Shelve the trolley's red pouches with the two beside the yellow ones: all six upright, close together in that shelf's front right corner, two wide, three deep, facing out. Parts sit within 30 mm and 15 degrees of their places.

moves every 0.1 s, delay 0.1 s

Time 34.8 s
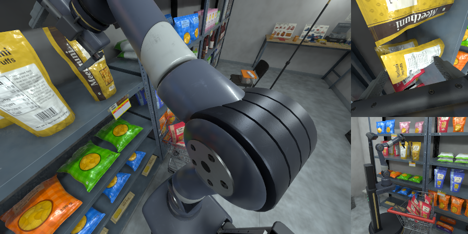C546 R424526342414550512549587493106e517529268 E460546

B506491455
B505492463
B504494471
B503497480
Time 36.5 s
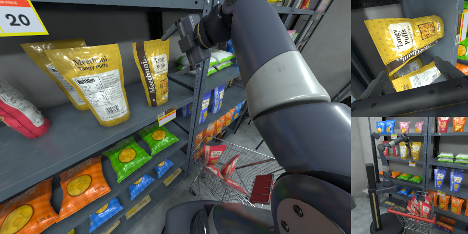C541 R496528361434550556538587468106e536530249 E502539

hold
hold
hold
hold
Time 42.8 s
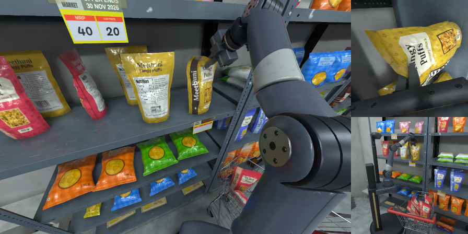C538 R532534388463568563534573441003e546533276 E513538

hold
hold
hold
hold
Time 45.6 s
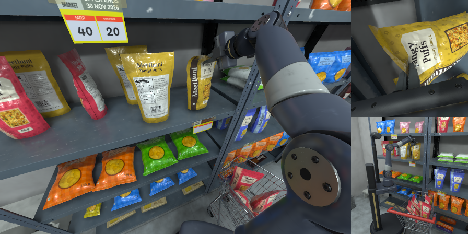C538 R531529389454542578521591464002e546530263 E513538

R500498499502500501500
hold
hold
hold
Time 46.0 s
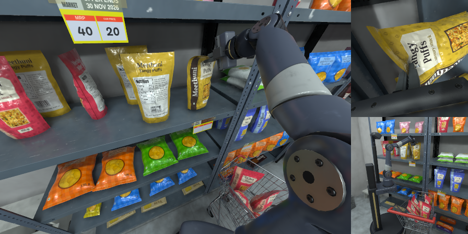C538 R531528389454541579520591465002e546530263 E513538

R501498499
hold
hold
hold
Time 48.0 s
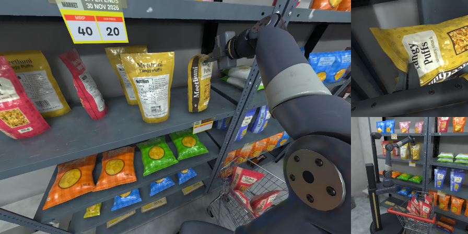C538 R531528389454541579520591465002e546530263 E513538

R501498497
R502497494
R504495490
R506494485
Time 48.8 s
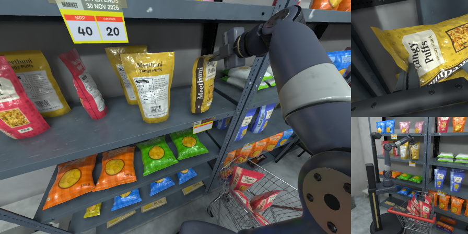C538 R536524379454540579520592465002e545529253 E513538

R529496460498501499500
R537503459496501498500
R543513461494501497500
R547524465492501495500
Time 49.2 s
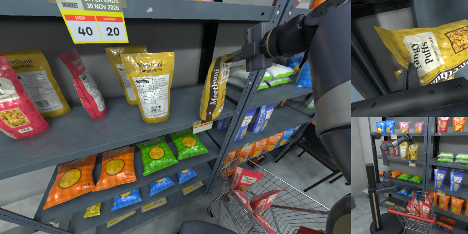C538 R547523364456543579521590463002e542529245 E513538

R549533470490500494500
R550538473489500494500
R550542477488500494500
R549543479488499494500
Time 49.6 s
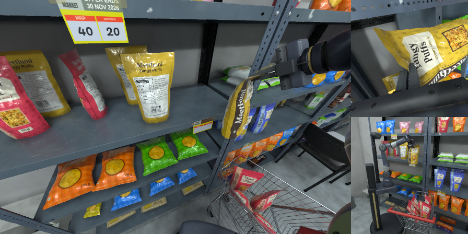C538 R568536350460556573528583451002e540529245 E513538

R549544480488499494500
R549544480489499494500
R548545480489498494500
R548545481489498494500
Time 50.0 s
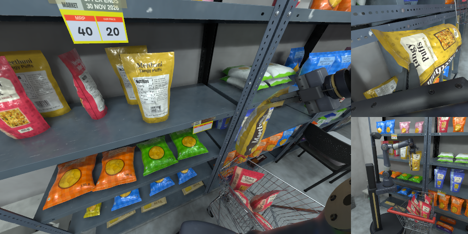C538 R592558340465572560536570438002e548529253 E513538

R548544481489498494500
R548545480489497493500
R547544480489497493500
R547543480489498493500
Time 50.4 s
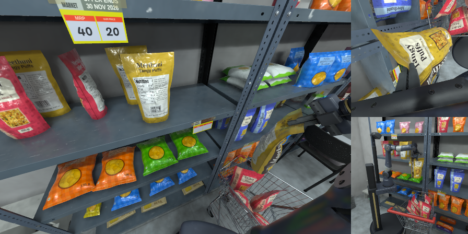C538 R610575333470582549544557431002e557531258 E513538

R547544480490498493500
R546543480490497493500
R547543479490497493500
R547543479490497493500
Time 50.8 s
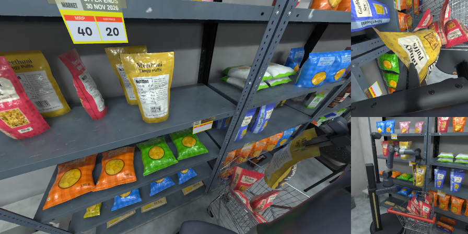C538 R633597324477592533552540425002e573536265 E513538

R546543479490497493500
R547543479491496493500
R546543479491496493500
R544541479491497492500
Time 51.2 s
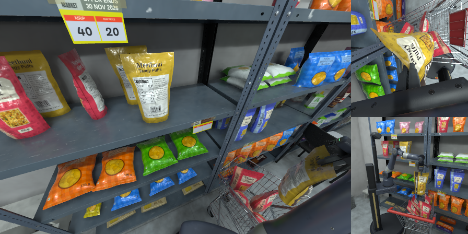C538 R650614316484596521558526423002e584541268 E513538

R540538480492497492500
R536533482493497493500
R531528485493497494500
R526524488494497495500
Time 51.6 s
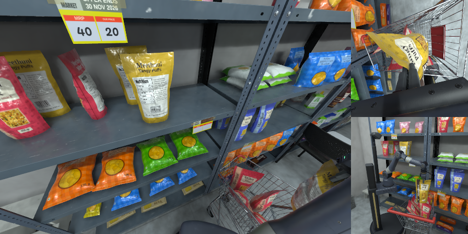C538 R668631307493599509564512424002e596550271 E513538

R521519490495498496500
R516514491497499497500
R511509494498499497500
R506505496498499498500
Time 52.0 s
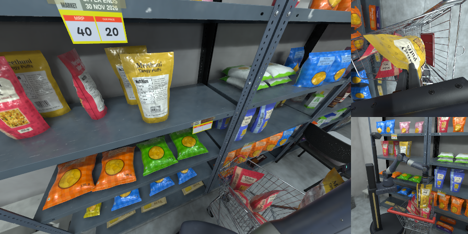C538 R679641302498600502566503425002e604557272 E513538

hold
hold
R499498500
hold
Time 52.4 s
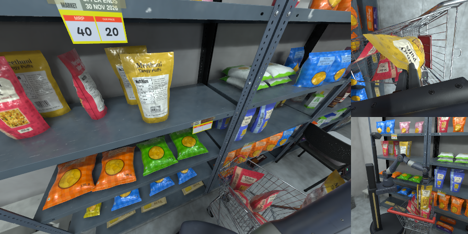C538 R680642301499600501567501426002e604557272 E513538

hold
hold
R498498500
R497498500
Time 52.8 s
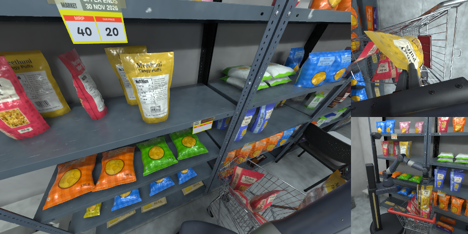C538 R680642302499600501567501426002e604557272 E513538

hold
hold
hold
hold
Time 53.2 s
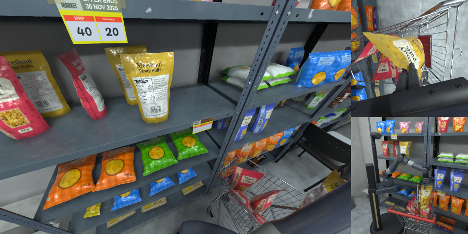C538 R679642302500600501567501426002e604557272 E513538

hold
hold
hold
hold
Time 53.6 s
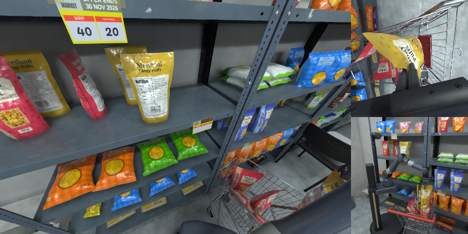C538 R679642302500600501567501426002e604557272 E513538

hold
hold
hold
hold
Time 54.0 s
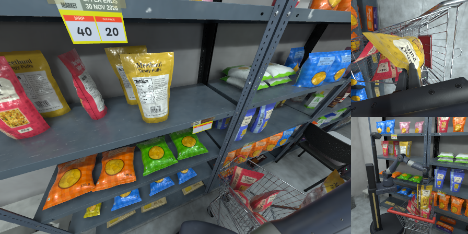C538 R679642302499600501567501426002e604557272 E513538

hold
hold
hold
hold
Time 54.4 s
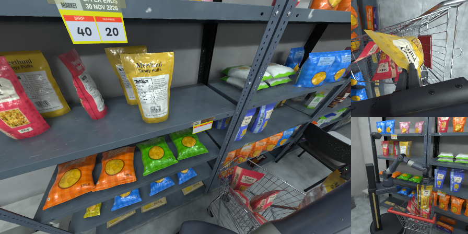C538 R679642302499600501567501426002e604557272 E513538

hold
hold
hold
hold
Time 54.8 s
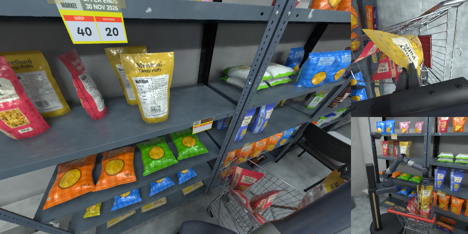C538 R679642302499600501567501426002e604557272 E513538

hold
hold
hold
hold
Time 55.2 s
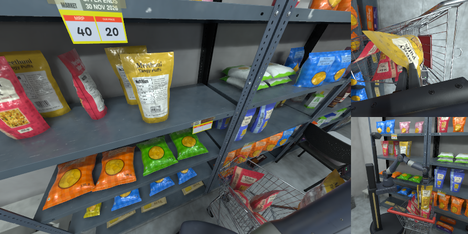C538 R679642302499600501567501426002e604557272 E513538

hold
hold
hold
hold
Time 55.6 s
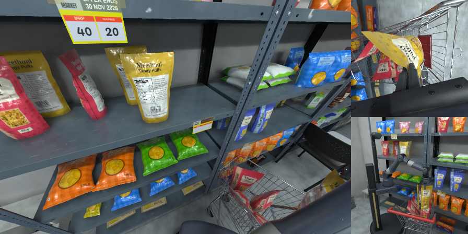C538 R679642302499600501567501426002e604557272 E513538

hold
hold
hold
hold
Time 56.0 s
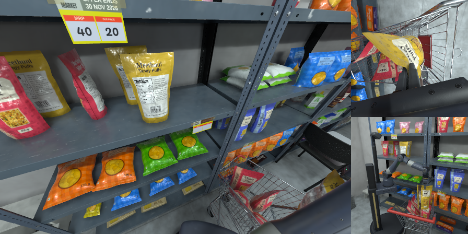C538 R679642302499600501567501426002e604557272 E513538

hold
hold
hold
hold
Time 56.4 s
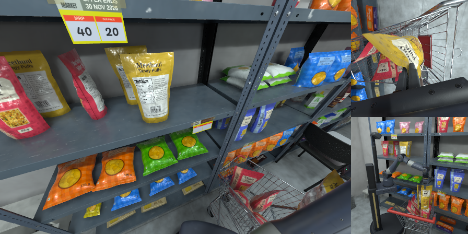C538 R679642302499600501567501426002e604557272 E513538

hold
hold
hold
hold
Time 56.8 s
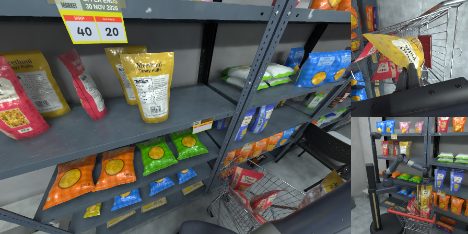C538 R679642302499600501567501426002e604557272 E513538

hold
hold
hold
hold
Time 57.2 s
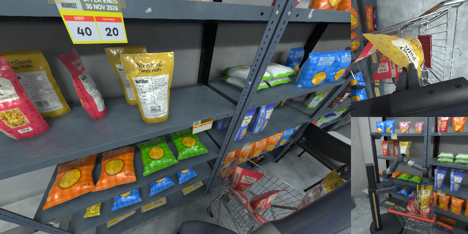C538 R679642302499600501567501426002e604557272 E513538

hold
hold
hold
hold
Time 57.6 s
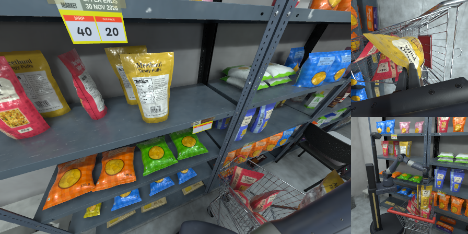C538 R679642302499600501567501426002e604557272 E513538

hold
hold
hold
hold
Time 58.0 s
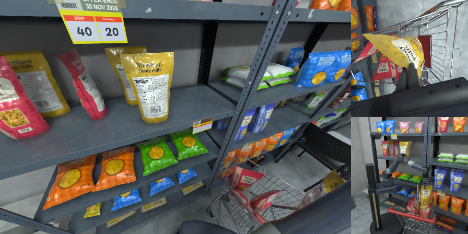C538 R679642302499600501567501426002e604557272 E513538

hold
hold
hold
hold
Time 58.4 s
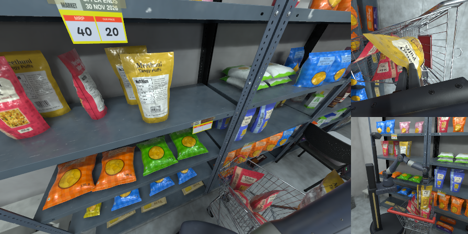C538 R679642302499600501567501426002e604557272 E513538

hold
hold
hold
hold
hold
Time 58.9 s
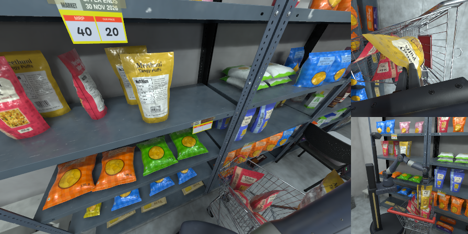C538 R679642302499600501567501426002e604557272 E513538

hold
hold
hold
hold
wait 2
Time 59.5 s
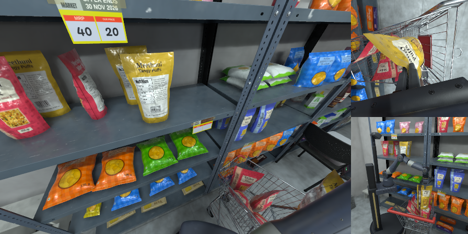C538 R679642302499600501567501426002e604557272 E513538

hold
hold
R498500499
R498502499500502500500
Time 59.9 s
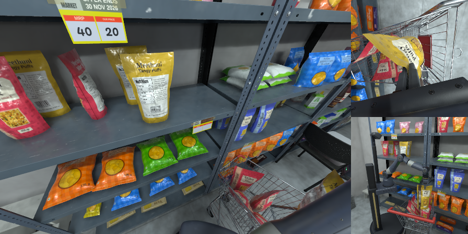C538 R679642302500600501567501426002e604557272 E513538

R499505500500504500500
R499509500499505500500
R499514500499507499500
R499517500500509499500
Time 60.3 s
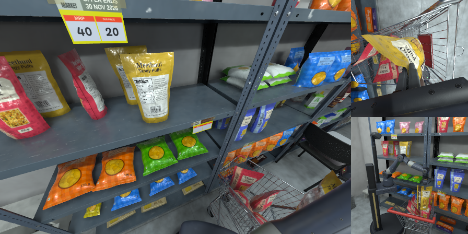C538 R679646302499600500563501423002e605558273 E513538

R498520500500510500500
R498523499500511500500
R498528500500510500500
R499533500500508500500
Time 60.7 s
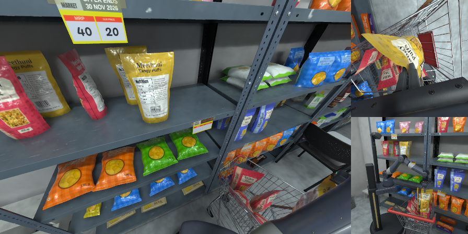C538 R679655302500600500551500414002e607560274 E513538

R499535500500505499500
R499535499
R499534499
R500534499
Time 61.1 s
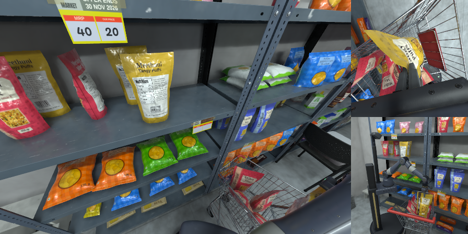C538 R679671302500600500544500410002e612567276 E513538

R500534500
R499534500
R499533500
R499531499
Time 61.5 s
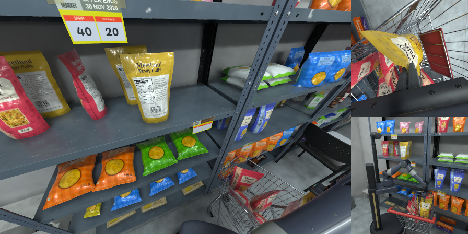C538 R679689302500600500544500410002e618578278 E513538

R499529499
R499527499
R499524500
R499522500
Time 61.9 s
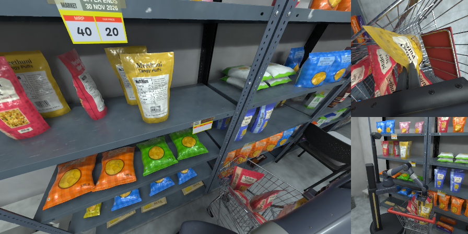C538 R679701302500600500544500410002e621584279 E513538

R500519500
R499515499
R499512499
R500509500
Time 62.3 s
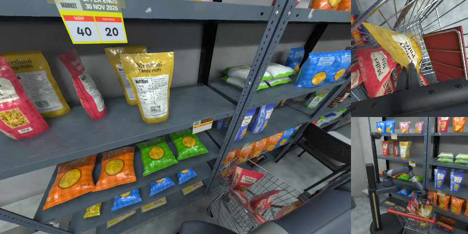C538 R679712301500600500544500410002e624592280 E513538

R499506500
R499504499
R499502499
R499501500
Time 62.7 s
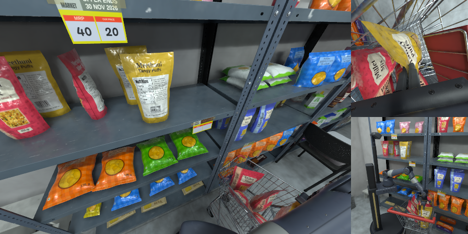C538 R679715302500600500544500410002e624594280 E513538

hold
hold
hold
hold
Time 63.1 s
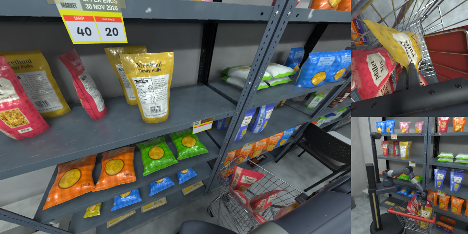C538 R679716302500600500544500410002e625595281 E513538

hold
R499500499
R499502499
R500503500
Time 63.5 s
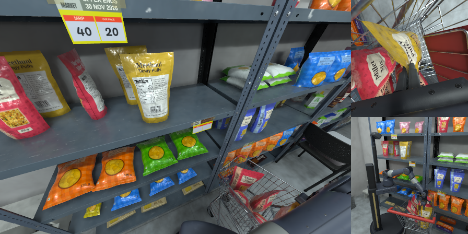C538 R679716301500600500544500410002e625595281 E513538

R500503500
R499504500
R499504499
R499503500
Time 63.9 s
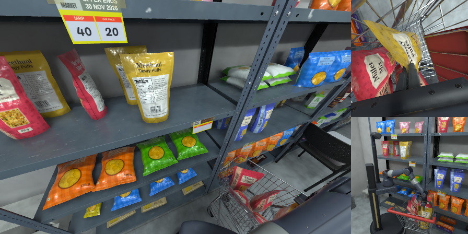C538 R679719302500600500544500410002e625597281 E513538

R499503500
R499504500
R499504499
R500504499
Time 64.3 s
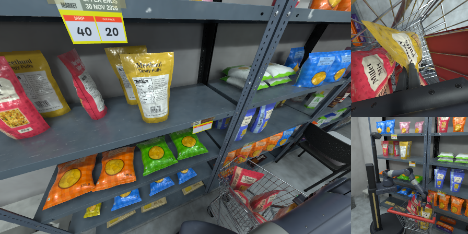C538 R679721302500600500544500410002e626599281 E513538

R500504500
R499496500
hold
hold
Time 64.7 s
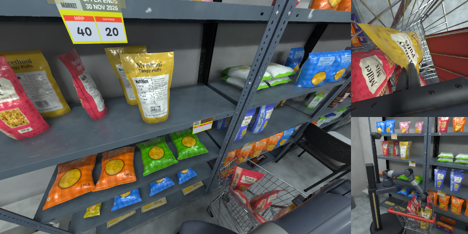C538 R679722302500600500544500410002e626600281 E513538

hold
hold
hold
hold
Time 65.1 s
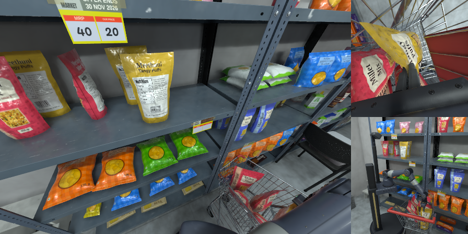C538 R679722302500600500544500410002e626599281 E513538

hold
hold
hold
hold
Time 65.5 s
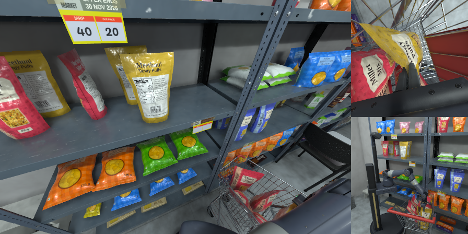C538 R679722302500600500544500410002e626599281 E513538

hold
hold
hold
hold
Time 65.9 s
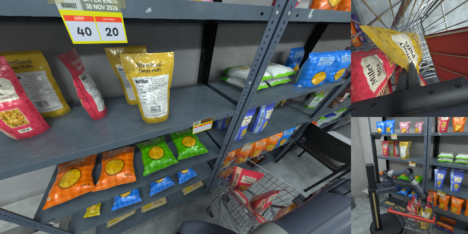C538 R679722302500600500544500410002e626599281 E513538

hold
hold
R499499499
hold
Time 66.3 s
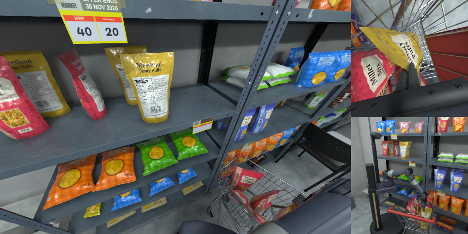C538 R679722302500600500544500410002e626599281 E513538

hold
hold
hold
hold
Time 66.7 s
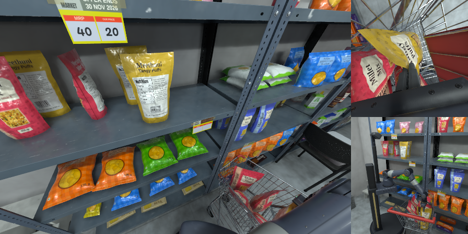C538 R679722301500600500544500410002e626599281 E513538

hold
hold
hold
hold
R501500498
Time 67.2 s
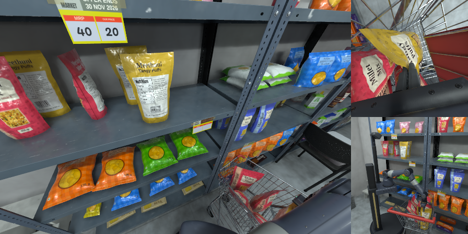C538 R679722301500600500544500410002e626599281 E513538

R503501496
R504501495
R503502495500500500540
R501502497500500500540
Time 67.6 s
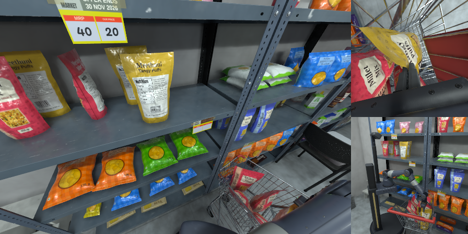C538 R680722300500600500544500410002e627601280 E513538

R500500499500500500540
R500499500500500500540
R500499499500500500540
R499499499500500500540
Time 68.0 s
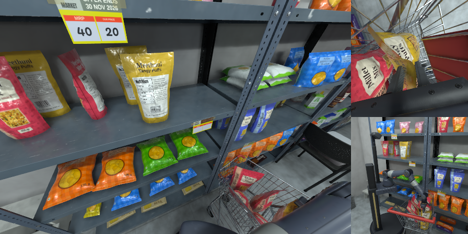C538 R681723299500600500544500410036e627602280 E513538

R499499500500500500540
hold
hold
hold
